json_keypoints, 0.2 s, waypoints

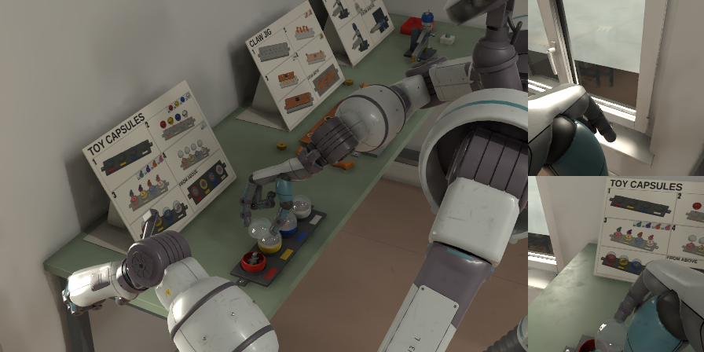R 562 -3 108, 4 48 -88, 100 -8 0, 29, tips 21 23 153, 22 90 155, 9 55 79. L 716 401 137, 30 -39 -87, -79 -62 0, 40, tips 22 -17 153, 22 -99 155, 8 -54 92. Camera -48 1286 1113, 36 -77 -53, -91 -42 -1
{"right": {"points": [557.5, -60.2, 212.9, 537.9, -0.7, 107.6, 586.8, -4.4, 107.9], "thumb": [21.0, 23.4, 153.1], "index": [21.8, 90.2, 154.8], "middle": [8.8, 55.3, 79.3]}, "left": {"points": [679.2, 448.0, 240.8, 692.0, 382.3, 136.8, 739.1, 419.2, 136.5], "thumb": [21.6, -16.6, 153.3], "index": [21.6, -99.5, 154.8], "middle": [8.5, -54.1, 92.5]}}

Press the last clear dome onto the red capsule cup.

{"right": {"points": [558.0, -43.5, 196.5, 545.8, 15.5, 91.4, 579.7, 12.9, 91.5], "thumb": [22.4, 40.4, 150.3], "index": [23.7, 73.6, 151.7], "middle": [8.8, 55.3, 79.2]}, "left": {"points": [679.2, 448.3, 240.6, 692.0, 382.7, 136.6, 739.0, 419.4, 136.3], "thumb": [21.6, -16.7, 153.3], "index": [21.6, -99.3, 154.8], "middle": [8.5, -54.6, 91.8]}}
